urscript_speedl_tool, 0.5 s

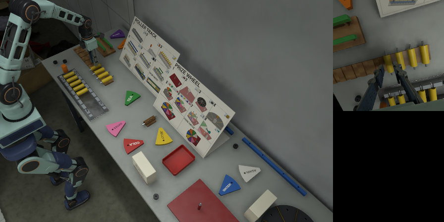R -429 1153 1227, 0 100 1, 62 0 -78, 30. Base. Camera 1223, 1 80 59, 100 -1 0

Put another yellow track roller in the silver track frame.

speedl(in_tool([-0.002, 0.000, 0.066, 0.00, -0.01, 0.00]), a=5)
rq_move(199)
set_base([0.000, 0.000, 0.000])
